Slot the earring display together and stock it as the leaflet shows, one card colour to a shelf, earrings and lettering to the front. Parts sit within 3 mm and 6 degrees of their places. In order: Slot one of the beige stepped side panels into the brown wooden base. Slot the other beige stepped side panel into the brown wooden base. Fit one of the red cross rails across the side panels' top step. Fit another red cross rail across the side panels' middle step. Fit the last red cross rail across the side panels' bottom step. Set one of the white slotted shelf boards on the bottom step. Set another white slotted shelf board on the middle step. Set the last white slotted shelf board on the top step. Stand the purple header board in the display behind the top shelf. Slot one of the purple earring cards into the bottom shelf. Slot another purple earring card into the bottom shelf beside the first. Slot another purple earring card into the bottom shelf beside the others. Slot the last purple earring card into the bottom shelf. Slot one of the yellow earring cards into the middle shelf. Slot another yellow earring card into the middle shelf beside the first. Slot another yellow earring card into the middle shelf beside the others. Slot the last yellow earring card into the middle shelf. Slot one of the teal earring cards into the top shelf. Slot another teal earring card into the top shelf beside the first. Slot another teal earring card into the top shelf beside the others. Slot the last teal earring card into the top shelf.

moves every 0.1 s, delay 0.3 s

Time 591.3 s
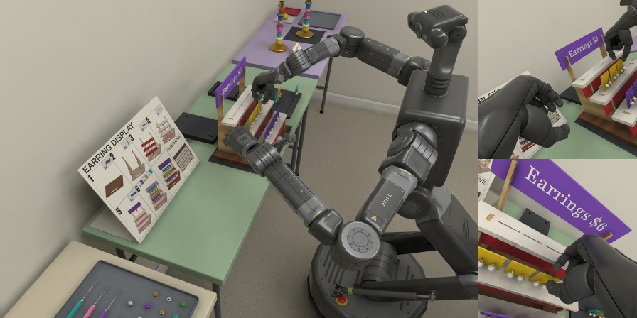C541 R518694563487599505415486551008t515530624i516563626m507543574r490540565l478539559e605655601 L500690485495582557553550432030t515475625i521430626m504431625r487430621l472428609e563682383

R526514553
R526514553
R525513554
R523511554
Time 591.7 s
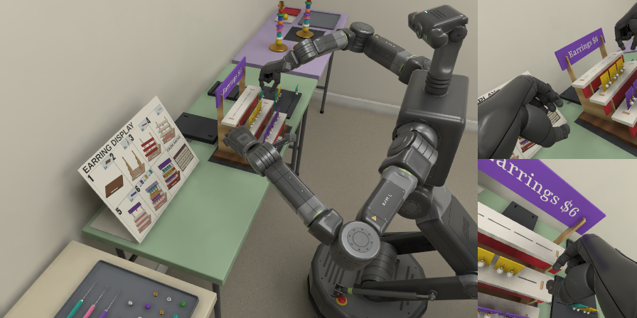C541 R526694580487599505415486551008t515530624i516563626m507544575r490540566l478539560e618656613 L500690485495582557553550432030t515475625i521430626m504431625r487430621l472428609e563682384

R521511555500499501500
R520511556501499502500
R519511557
R518513556501500501500
